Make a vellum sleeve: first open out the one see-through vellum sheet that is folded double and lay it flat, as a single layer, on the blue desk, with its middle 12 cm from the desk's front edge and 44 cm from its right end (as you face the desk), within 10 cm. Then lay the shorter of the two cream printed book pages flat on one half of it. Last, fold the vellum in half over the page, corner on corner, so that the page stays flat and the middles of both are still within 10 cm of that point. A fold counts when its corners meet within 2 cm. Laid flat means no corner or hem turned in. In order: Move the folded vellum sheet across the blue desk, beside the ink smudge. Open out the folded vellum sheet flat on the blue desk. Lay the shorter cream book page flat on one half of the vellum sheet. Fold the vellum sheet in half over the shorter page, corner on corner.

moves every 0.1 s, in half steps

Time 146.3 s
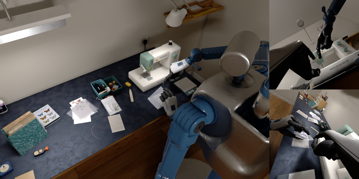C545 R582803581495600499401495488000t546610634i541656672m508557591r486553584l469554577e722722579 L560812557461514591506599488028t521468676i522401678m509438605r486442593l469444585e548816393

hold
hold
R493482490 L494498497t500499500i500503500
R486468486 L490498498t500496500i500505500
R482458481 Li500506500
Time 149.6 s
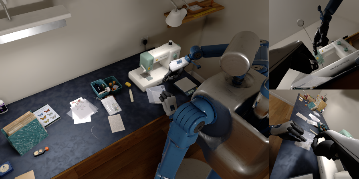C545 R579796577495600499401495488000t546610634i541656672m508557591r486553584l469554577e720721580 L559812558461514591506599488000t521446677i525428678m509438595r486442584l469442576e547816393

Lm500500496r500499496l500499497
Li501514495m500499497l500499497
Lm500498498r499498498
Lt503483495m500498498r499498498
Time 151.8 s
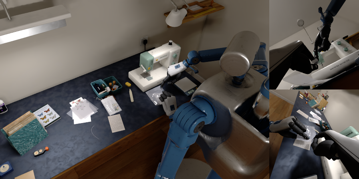C545 R577807576496600499401496489000t546610634i541656672m508557591r486553584l469554577e717726581 L559812558461514591506599487000t518447677i524429678m509436589r485439579l469440572e548816393

R500528492
R502528493e496506501
R502526493
R502524493
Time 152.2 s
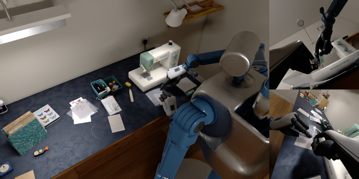C545 R577813575495600500401495489000t546610634i541656672m508557591r486553584l469554577e716728581 L559812558461514591506599487000t518447677i524429678m509436589r485439579l469440572e548816393

R503520492
R503518492
R502516493
R502516493
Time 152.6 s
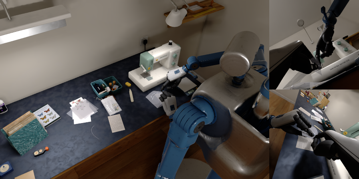C545 R578817574495600500401495489000t546610634i541656672m508557591r486553584l469554577e716730580 L559812558461514591506599488000t518447677i524429678m509436589r485439579l469440572e548816393

R501510496
R501502496
hold
hold
hold
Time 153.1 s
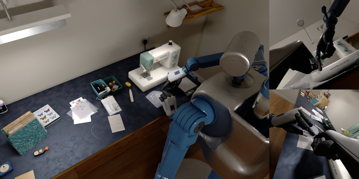C545 R578819573495600500401495489000t546610634i541656672m508557591r486553584l469554577e716730580 L559812558461514591506599488000t518447677i524429678m509436589r485439579l469440572e547816393

R499486504 L500498497501500496500
R498474510500498500500 L501498499504500493500
R500466514 L501498499506500492500
R501466513 L501498499506500492500e498500516
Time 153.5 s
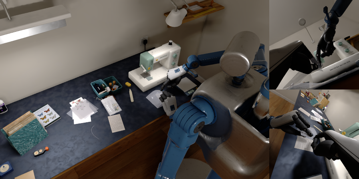C545 R578814576495600500401495488000t546610634i541656672m508557591r486553584l469554577e717728580 L559812558462513591510599490000t518447677i524429678m509436589r485439579l469440572e548816394

R507466516499500501500 L501500499506500492500
R514464517 L500500500506500492500
R528464520 L503498500506500492500
R538462522 L503496500506500492500
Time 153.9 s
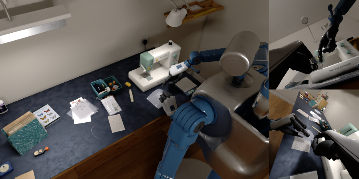C545 R581808579494600499401494488000t546610634i541656672m508557591r486553584l469554577e720725579 L560812558463512592515599494000t518447677i524429678m509436589r485439579l469440572e548816396

R539464523 L503498497506500492500
R532468519 L501498499506500492500
R518480510 L501500499506500492500
L500498500506498494500
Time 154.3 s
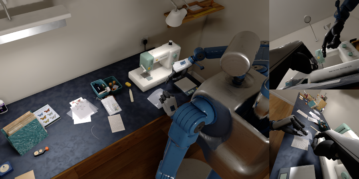C545 R587802583494600499401494488000t546610634i541656672m508557591r486553584l469554577e727720577 L560812558463510593522598498000t518447677i524429678m509436589r485439579l469440572e550816397

L499498499504498496500
R499498499
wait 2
L500498497
R506506492
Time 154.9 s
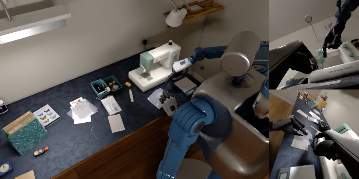C545 R587803583494600499401494488000t546610634i541656672m508557591r486553584l469554577e726720577 L560812558463509592523597499000t518447677i524429678m509436589r485439579l469440572e551817398

R513522485500504500500
R522542473501508501500
R529554466501512501500
R533562459501512501500
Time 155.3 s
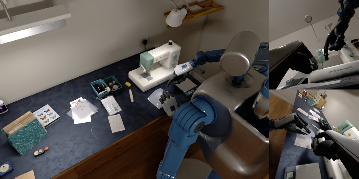C545 R591810580494600500400494493000t546610634i541656672m508557591r486553584l469554577e730722574 L560812558463509592523597499000t518447677i524429678m509436589r485439579l469440572e551817398

R533564459501512501500
R529560464501510501500
R523548472501508501500
R514538480500506500500e504508496
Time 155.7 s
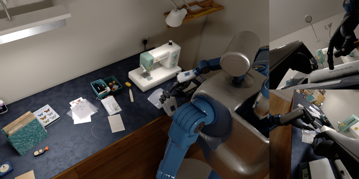C545 R597822573493600501400493500000t546610634i541656672m508557591r486553584l469554577e734725570 L560812558463509592523597499000t518447677i524429678m509436589r485439579l469440572e551817398

R507532487
R502528493
R500528497
R500522497
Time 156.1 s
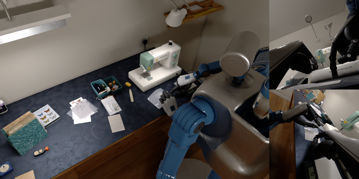C545 R598829572494600500400494501000t546610634i541656672m508557591r486553584l469554577e733727571 L560812558463509592523597499000t518447677i524429678m509436589r485439579l469440572e551817398

hold
hold
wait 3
R500500497
hold
